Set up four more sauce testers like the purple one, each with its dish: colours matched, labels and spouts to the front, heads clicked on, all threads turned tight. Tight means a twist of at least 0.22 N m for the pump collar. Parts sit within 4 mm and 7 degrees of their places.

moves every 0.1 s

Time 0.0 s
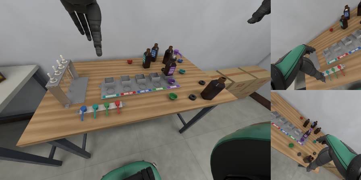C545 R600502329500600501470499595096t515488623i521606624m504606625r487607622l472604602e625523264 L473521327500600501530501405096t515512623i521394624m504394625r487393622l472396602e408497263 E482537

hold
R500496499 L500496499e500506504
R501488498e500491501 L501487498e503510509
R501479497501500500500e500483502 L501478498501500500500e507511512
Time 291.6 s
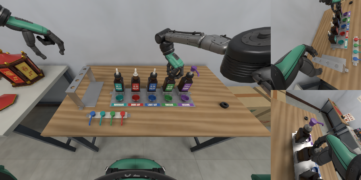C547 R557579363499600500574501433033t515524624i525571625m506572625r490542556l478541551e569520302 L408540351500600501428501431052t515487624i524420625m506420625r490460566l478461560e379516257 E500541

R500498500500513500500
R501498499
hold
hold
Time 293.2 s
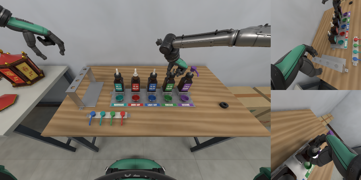C546 R559579364500600500592500540047t515516625i524577625m506577626r490540562l478540556e588508293 L408540351500600501428501431052t515487624i523420625m506420625r490460566l478461560e379516257 E500541

R500500500500445501500r500500502
R500500500500444501500r500500502l500500502
R500500501501444501500r500500502
R501500501501445501500r500500502l501500502
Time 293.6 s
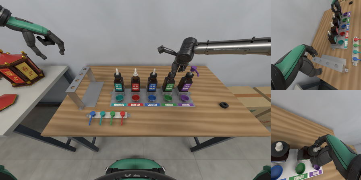C547 R559579364500600500536500593046t515517625i524577625m506577626r490540565l478540558e605508282 L408540351500600501428501431052t515487624i523420625m506420625r490460566l478461560e379516257 E500541

R501500501501448500500
R501500501500450500500
R500501501500454501500
R500500502500457501500
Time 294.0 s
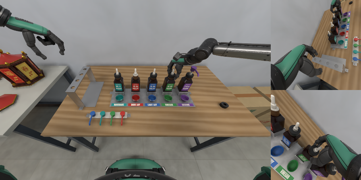C547 R559579364500600500475500597046t515517625i524577626m506577626r490540566l479540559e614514273 L408540351500600501428501431052t515487624i524420625m506420625r490460566l478461560e379516257 E500541

R500500502500458501500
R499500502500457501500e500525505
R500500501500456501500e496532510
R500501500500453500500
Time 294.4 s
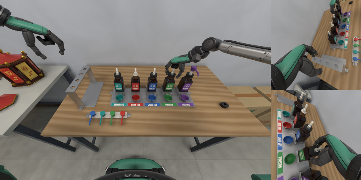C547 R559579365500600501420499560046t515517625i524577625m506577626r490540566l479540559e614523275 L408540351500600501428501431052t515487624i524420625m506420625r490460566l478461560e379516257 E500541

R499500501500449500500
R498501500500445500500
R498500500500444500500
R498499500501449500500
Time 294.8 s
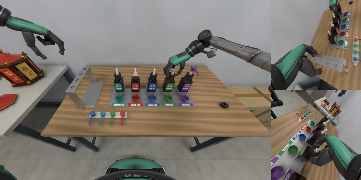C547 R558579365499600501401499489046t515517625i524577625m506577626r490540566l479540559e602529288 L408540351500600501428501431052t515487624i523420625m506420625r490460566l478461560e379516257 E500541

R498499500500459500500
R499500499500473499500
R500500499500487499500
hold
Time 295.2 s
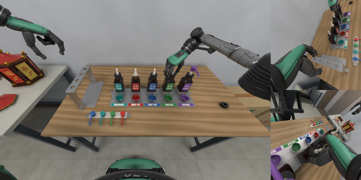C547 R558579365498600501410499457046t515517625i524577625m506577626r490540566l479540559e588530297 L408540351500600501428501431052t515487624i524420625m506420625r490460566l478461560e379516257 E500541

hold
hold
hold
R500500500500501499500t500503500i500497500m500497500
R500500500500502500500t500509500i500491500m500491500
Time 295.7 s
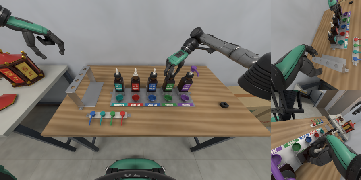C547 R558580365499600501409500458044t515517625i524576625m506577626r490540566l479540559e588530297 L408540351500600501428501431052t515487624i523420625m506420625r490460566l478461560e379516257 E500541

R501500500500502500500t500502500i500498500m500497500
R500499500500502500500t501510498i499497499m500497498r500500499l500500499
Rt502524493i499491497m500491496r500500497l500500497
R500499500500503500500t504536487i498483496m499484494
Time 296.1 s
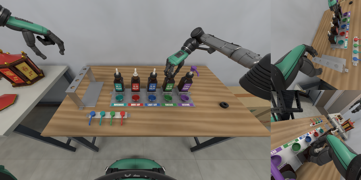C547 R558580365499600501408500460035t515523624i524572625m506573625r490540565l479540558e589530296 L408540351500600501428501431052t515487624i523420625m506420625r490460566l478461560e379516257 E500541

R500499499500513500500t504535487i498483495m499483494r500500497l501500497e518497491
R501499499500525500500t504536487i498480495m499480493r500500497
R502500499500539500500t503536486i498480494l501501498
R502500500500549500500r500500497l500500498e546496465
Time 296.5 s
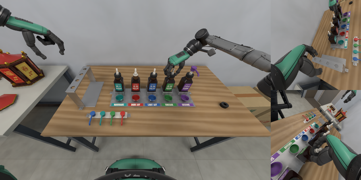C547 R558580365500600501400500491033t515523624i524570625m505572625r490540561l479540555e600530290 L408540351500600501428501431052t515487624i523420625m506420625r490460566l478461560e379516257 E500541

R502500500500554500500l500500498
R502500500501555501500r500501497l500500498
R502500499501552501500e526488471
R502500499501548500500
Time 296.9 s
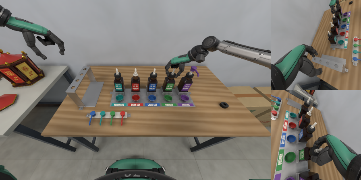C547 R558580365500600501421499561033t514523624i524570625m505572625r490541558l479540553e614526276 L408540351501600501428501431052t515487624i524420625m506420625r490460566l478461560e379516257 E500541

R502500499500545500500t505537485r500501499l500501499
R501499500500544500500
R501500499499544500500
R501500499499548500500r500501499l500501499
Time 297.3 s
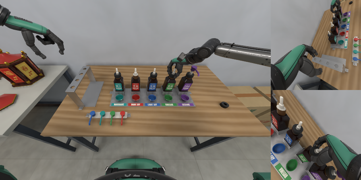C547 R559579364500600500471500596033t514523624i524570625m505572625r490541557l478541552e616521272 L408539350500600501428501431052t515487624i523420625m506420625r490460566l478461560e379515257 E500541

R501499499500553500500
R500499499500556500500
R500499499500557500500
R500499499499557499500
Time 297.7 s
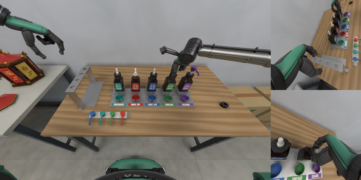C547 R559579364498600501545500589033t514523624i524570625m505572625r490542556l478542551e609520281 L408539350500600501428501431052t515487624i524420625m506420625r490460566l478461560e379515257 E500541

R499499498499556499500e460496534
R498499498499556500500e457496532
R499499499499557500500
R498500499499556500500e454502526
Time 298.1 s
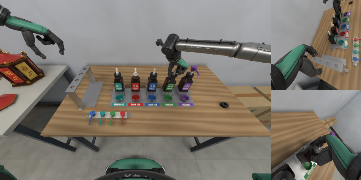C547 R559579363498600501595501530033t514523624i524570625m505572625r490542556l478542551e593519293 L408539350500600501428501431052t515487624i523420625m506420625r490460566l478461560e379515257 E500541

R498500499498554499500e451492521
R499499499499546499500e457488515
R499498499500536500500e467494511
R499498498500521500500t513537486m499479492r499501499
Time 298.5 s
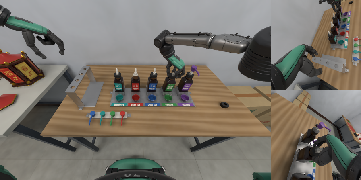C547 R558580363499600500594501467031t506525623i526568624m506573625r490542556l478542551e576517300 L408540350500600501428501431052t515487624i524420625m506420625r490460566l478461560e379516257 E500541

hold
Rt518536486
Rt519537486i495484495
R499498498500501501500t520537485m499479492
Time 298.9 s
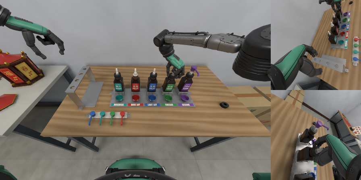C547 R558580363500600500592500460031t506524623i526568624m506573625r490543556l478542551e574517300 L408540350500600501428501431052t515487624i524420625m506420625r490460566l478461560e379516257 E500541

R499498499500505501500
R499498501500510500500t520537485i496482495
R499498502500512500500
R500498502500511500500t521538484i496483494
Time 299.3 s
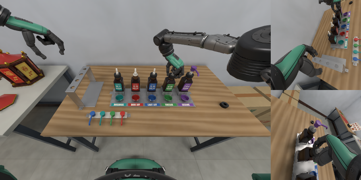C547 R558580364500600500588500452031t507524623i526568625m506573626r490543556l478542551e571519301 L408540351500600501428501431052t515487624i524420625m506420625r490460566l478461560e379516257 E500541

R500499501500508501500
Rt522538484i495483494m500478491
hold
R500498499500502500500
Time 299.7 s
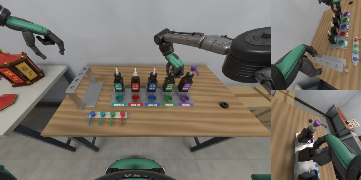C547 R558580365499600500585501447032t508524623i525567625m507573626r490543556l478542551e570520302 L408540351500600501428501431052t515487624i524420625m506420625r490460566l478461560e379516257 E500541

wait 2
Rt517532489i497486496m498482494
Rt508513498i498495499m499493498
Rt500499500i500501500m501500500
Rm501501500
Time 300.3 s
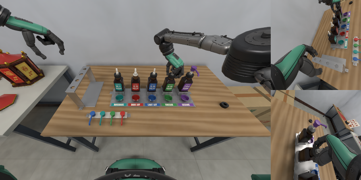C547 R558580365499600500585501447034t507522624i526568625m507574626r490543556l478542551e570520302 L408540351500600501428501431052t515487624i523420625m506420625r490460566l478461560e379516257 E500541

R499499499t501499500i500502500m500501500
Rt501499500i500502500m500502500
Rt502495500i499505500m500505500r500500501l500500501
Rt505489500i499512500m500509499r500498504l500498504
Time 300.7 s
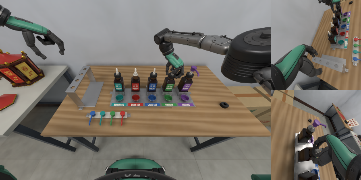C547 R558579365499600500584501446041t508519624i526572625m507577626r490543556l478542551e570520302 L408540351500600501428501431052t515487624i523420625m506420625r490460566l478461560e379516257 E500541

Rt505488500i498515500m499511499r500499504l501497504
Rt505493500i499509500m499506499r500498506l501499503
Rm499501500
Ri500499500m500498500r500500504l500500502
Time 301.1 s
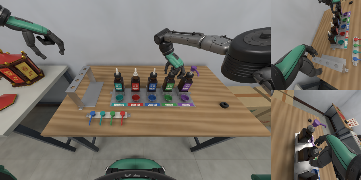C547 R558579365499600500584501446062t514509624i524585625m506587625r490540562l478540555e570520302 L408540351500600501428501431052t515487624i524420625m506420625r490460566l478461560e379516257 E500541

Rr500500502
R500494500r500500502l500500502
R501487500t501500501m500499500r500500502e499490499
R501477500l501500502e498483498
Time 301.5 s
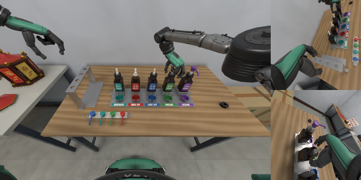C547 R558577365499600500584501446061t515509624i524584625m506585625r490540565l478540557e569519302 L408540351500600501428501431052t515487624i524420625m506420625r490460566l478461560e379516257 E500541

R500469499e497479497
R499465499e495477496
R500465500l500499501e492476496
R500472500e491481496
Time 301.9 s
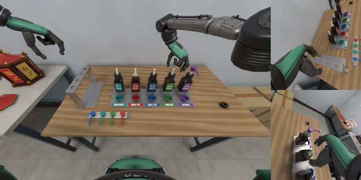C547 R558565365499600500584501446061t515509625i524584625m506584625r490540566l479539559e567510301 L408540351500600501428501431052t515487624i523420625m506420625r490460566l478461560e379516257 E500541

R500479500e494486497
R500491500e495494499
R500494501
hold
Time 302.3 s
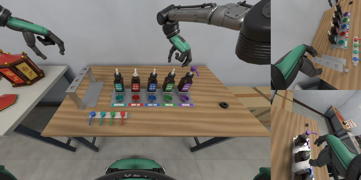C547 R558559365499600500584501446061t515509625i524584625m506584625r490540566l478539560e565506300 L408540351500600501428501431052t515487624i523420625m506420625r490460566l478461560e379516257 E500541

hold
hold
B500506500
B500516500
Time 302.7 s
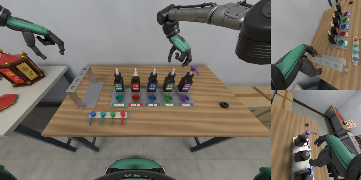C547 R558559365499600500584501446061t515509625i524584625m506584625r490540566l478539560e565506300 L408539351500600501428500431052t515487624i524420625m506420625r490460566l478461560e378516257 E500541

B500529500
B500539500
B501548500
B501552500
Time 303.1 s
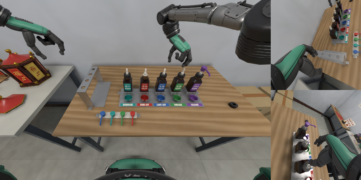C546 R558559365499600500584501446061t515509625i524584625m506584625r490540566l478539560e568506300 L408540351500600501428501431052t515487624i524420625m506420625r490460566l478461560e382516257 E500541

B501553500
B500550500
B500544500
B500535500
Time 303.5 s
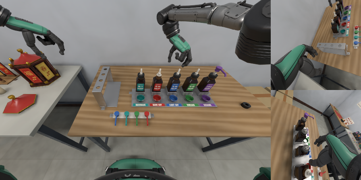C547 R558559365500600500584500446061t515509625i524584625m506584625r490540566l478539560e568506300 L409540351501600501428501431052t515487624i523420625m506420625r490460566l478461560e382516257 E500541

B500525500
B500512500
hold
hold
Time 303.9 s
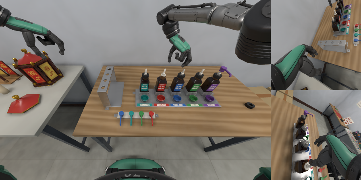C547 R558559365499600500584500446061t515509625i524584625m506584625r490540566l478539560e566506300 L408540351501600501428501431052t515487624i524420625m506420625r490460566l478461560e379516257 E500541

hold
hold
hold
hold
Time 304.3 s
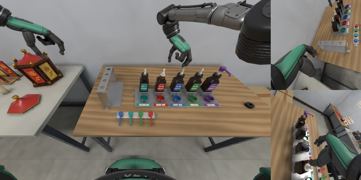C547 R558559365499600500584501446061t515509625i524584625m506584625r490540566l478539560e566506300 L409540351500600501428501431052t515487624i523420625m506420625r490460566l478461560e379516257 E500541

hold
hold
hold
hold
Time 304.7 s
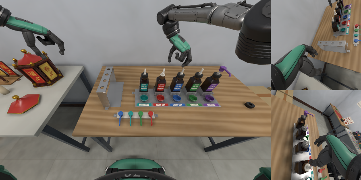C547 R558559365499600500584501446061t515509625i524584625m506584625r490540566l478539560e565506300 L408540351500600501428501431052t515487624i524420625m506420625r490460566l478461560e379516257 E500541

R506494501500499500500
R514489502500497500500
R530487503500493500500
R543490504500489500500
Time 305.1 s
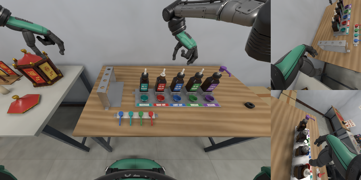C547 R566555366499600500588501452061t515509625i524584625m506584625r490540566l478539560e569504299 L408540351501600501428501431052t515487624i524420625m506420625r490460566l478461560e379516257 E500541

R553494504500488500500
R555497504500487500500e531491488
R556499503500486500500
R556499502500485500500
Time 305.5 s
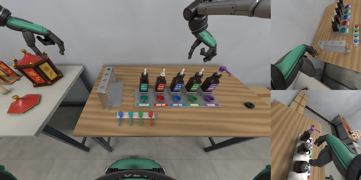C547 R589554367499600499595501469061t515509625i524584625m506584625r490540566l478539560e582501293 L408540351500600501428501431052t515487624i523420625m506420625r490460566l478461560e379516257 E500541

R556501499500485500500
R556502498501485500500
R556504497501485499500e539510479
R556503495500485499500e538514477
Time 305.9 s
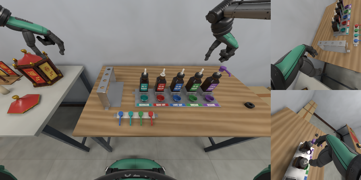C547 R611555367499600500600501491061t515509625i524584625m506584625r490540566l478539560e597502286 L408540351501600501428501431052t515487624i524420625m506420625r490460566l478461560e379516257 E500541

R556504493500485500500e536515476
R556504492501485500500e533514475
R555505490501485500500e532518472
R554506487500485500500
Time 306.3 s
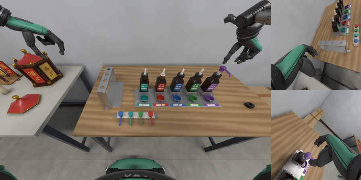C547 R634557363499600500599501512061t515509625i524584625m506584625r490540566l478539560e611508276 L408540351501600501428501431052t515487624i523420625m506420625r490460566l478461560e379516257 E500541

R554508485500484500500
R553510484501484499500
R552512482501484499500
R550514480500484500500
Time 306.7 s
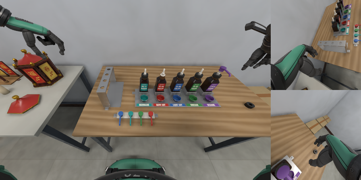C547 R656561356500600500594500535061t515509625i524584625m506584625r490540566l478539560e620515264 L408540351500600501428501431052t515487624i523420625m506420625r490460566l478461560e379516257 E500541

R549518479500485500500
R547522478501485500500
R544526477501486500500
R541530476500486500500
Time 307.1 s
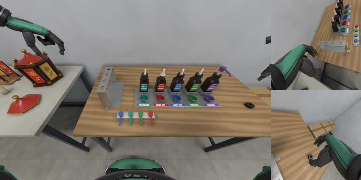C547 R675571347499600500585501553061t515509625i524584625m506584625r490540566l478539560e625521254 L408540351500600501428501431052t515487624i524420625m506420625r490460566l478461560e379516257 E500541

R536536477500487500500
R532540479500489500500
R526545482501491500500
R521548485501492499500
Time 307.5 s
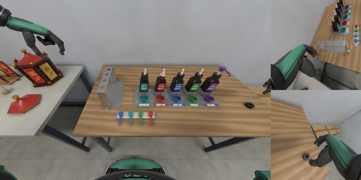C547 R687588339499600500576501566061t515509625i524584625m506584625r490540566l478539560e627526251 L408540351500600501428501431052t515487624i524420625m506420625r490460566l478461560e379516257 E500541

R515550488500494499500
R509547493
R504538497500499500500
R502526499
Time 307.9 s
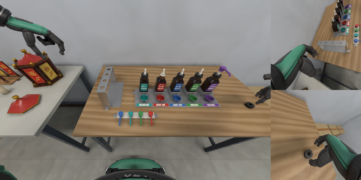C547 R691606337500600500573500569061t515509625i524584625m506584625r490540566l478539560e626531254 L408540351500600501428501431052t515487624i523420625m506420625r490460566l478461560e379516257 E500541

R501513499
R500505500
hold
hold
hold
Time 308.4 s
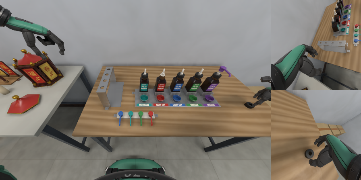C547 R691608337500600500573500569061t515509625i524584625m506584625r490540566l478539560e625533256 L408540351500600501428501431052t515487624i523420625m506420625r490460566l478461560e379516257 E500541

R500505499500499500500
R500512498
R500519498
R500522499
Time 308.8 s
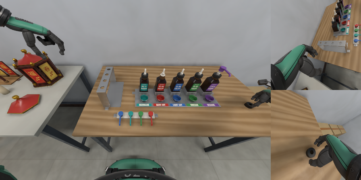C547 R691614336500600500572500569061t515509625i524584625m506584625r490540566l478539560e624535257 L408540351500600501428501431052t515487624i523420625m506420625r490460566l478461560e379516257 E500541

R500521499
R500516500
R500508500501500500500
hold
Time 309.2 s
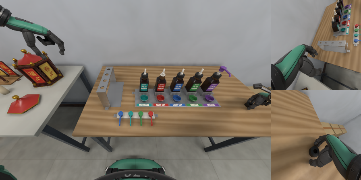C547 R691619336500600501572500569061t515509625i524584625m506584625r490540566l478539560e623539260 L408540351500600501428501431052t515487624i524420625m506420625r490460566l478461560e379516257 E500541

R500500499
hold
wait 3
Rt500505500i500494500m500494500
Rt500510500i500488500m500489500
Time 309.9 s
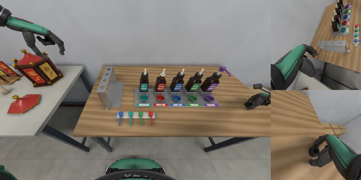C547 R691620336500600501572500569058t515510625i524583625m506583625r490540566l478539560e623539260 L408540351500600501428501431052t515487624i524420625m506420625r490460566l478461560e379516257 E500541

Rt500511500i500488500m500488500
Rt500511500i500488500m500488500
Rt500511500i500495500m500495500
Rt500500499i499500500m500500499
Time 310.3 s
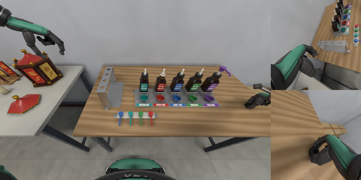C547 R691619336500600501572500569036t515519625i524570626m506571626r490540566l478539560e623539260 L408540351500600501428501431052t515487624i523420625m506420625r490460566l478461560e379516257 E500541

Rt501515496i499494498m500494497r500500499l501500499
Rt503529491i498485496m499486495r500500497l501500497
Rt504538486i498481494m499481493
Rr500500497l501501497
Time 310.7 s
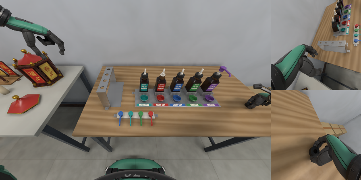C547 R691620336500600501572500569033t516522624i524570625m506571625r490540564l479539557e623539260 L408540351500600501428501431052t515487624i524420625m506420625r490460566l478461560e379516257 E500541

Rt503538486i497479494m500480493r500500497l501501497
hold
R500495500i497480494r500500497l500500498
R500487500e504490497
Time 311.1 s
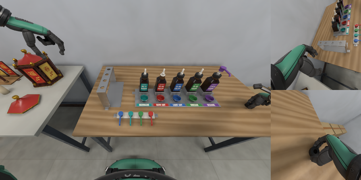C547 R691619336500600501572500569033t515522624i524569625m507570625r490540560l479540554e623539260 L408540351500600501428501431052t515487624i524420625m506420625r490460566l478461560e379516257 E500541

R500475500t504538485r500501497l500500498e506483491
R499462501e508479485
R496452502500497500500
R492446505500494500500r500501498l500501499
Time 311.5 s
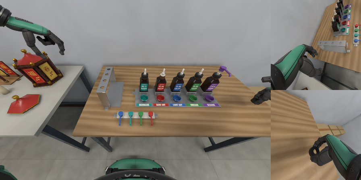C547 R691605337500600501571500570033t515522624i524569625m507570625r490541558l479540552e626531254 L408540351500600501428501431052t515487624i524420625m506420625r490460566l478461560e379516257 E500541

R486445509500491500500
R480447513500487501500
R474451516499483501500r499501499l500501499
R469455519499479500500
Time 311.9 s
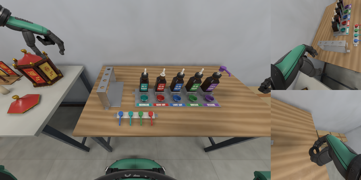C547 R683583341500600500558500582033t515522624i524569625m507570625r490542556l478541551e628527248 L408540351500600501428501431052t515487624i523420625m506420625r490460566l478461560e379516257 E500541

R464459521500476500500
R460463522500474501500
R456468522500472501500
R453472522500471501500
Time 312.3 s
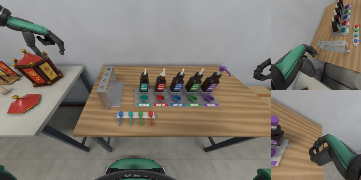C547 R667568350500600500525500597033t515522624i524569625m507570625r489542556l478542551e627524250 L408540351500600501428501431052t515487624i524420625m506420625r490460566l478461560e379516257 E500541

R451475520500470501500e495489515 Le501500500
R450478520500469501500
R449480518500469500500
R447484517500469501500
